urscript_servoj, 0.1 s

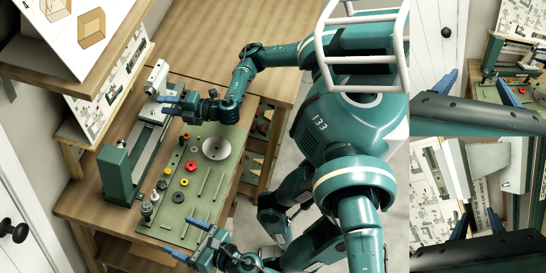R joints 43 35 -67 122 -23 -94 -15, 520 -163 201, 94 -27 -23, -24 2 -97, 42. L joints -30 80 4 131 -15 -10 -98, 445 257 196, 83 -49 -26, -51 -86 -1, 86. Torso joints 451. Base. Camera 406 776 1324, -1 -59 -80, -100 -3 4
servoj([0.7477, 0.6027, -1.1751, 2.1303, -0.4073, -1.6454, -0.2551]) # right
rq_move(158) # right
servoj([-0.5218, 1.3959, 0.0639, 2.2830, -0.2579, -0.1761, -1.7111]) # left
rq_move(56) # left
set_torso([0.451])
set_base([0.000, 0.000, 0.0000])

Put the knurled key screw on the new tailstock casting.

servoj([0.7893, 0.5362, -1.1021, 2.1300, -0.1221, -1.7550, -0.3736]) # right
servoj([-0.5238, 1.3978, 0.0669, 2.2836, -0.2566, -0.1766, -1.7103]) # left
